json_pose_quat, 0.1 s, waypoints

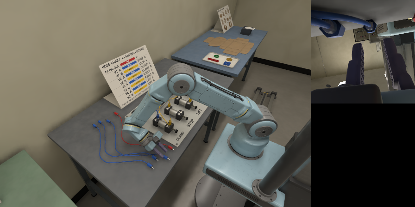R 366 294 37, -81 -8 -58, 9 -100 0, 25. Base. Camera 111 682 747, 46 -61 -64, -81 -59 -1
{"arm": {"position": [0.366, 0.294, 0.037], "rotation": [0.022, 0.888, 0.040, -0.458], "gripper": 0.025}, "base": [0.000, 0.000, 0.000]}

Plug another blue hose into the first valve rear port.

{"arm": {"position": [0.362, 0.292, 0.021], "rotation": [0.022, 0.878, 0.040, -0.477]}}
